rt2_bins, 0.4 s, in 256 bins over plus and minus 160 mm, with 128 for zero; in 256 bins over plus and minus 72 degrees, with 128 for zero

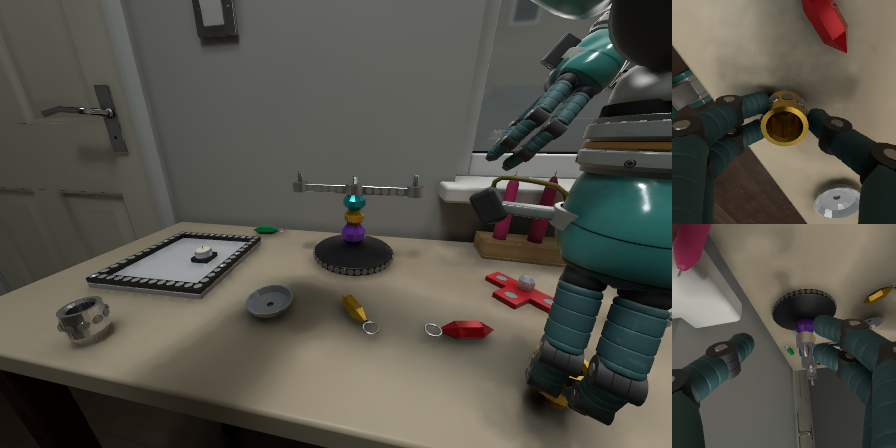R 574 -157 183, 10 56 -82, -98 20 1, 43, tips 0 -31 145, 12 29 147, -12 30 147. L 352 -134 36, 0 0 -100, 86 -51 0, 26, tips 0 24 145, 12 -18 147, -12 -19 147. Base. Head 10 20. Camera 189 16 201, 93 16 -34, 17 -98 0

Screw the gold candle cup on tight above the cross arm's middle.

0 128 128 128 128 128 128 168 128 128 128 128 128 128 128 128 128 145 141 162 128 128 158 236 128 124 126 128 132 127 128 131 127 128 128 128 128 128
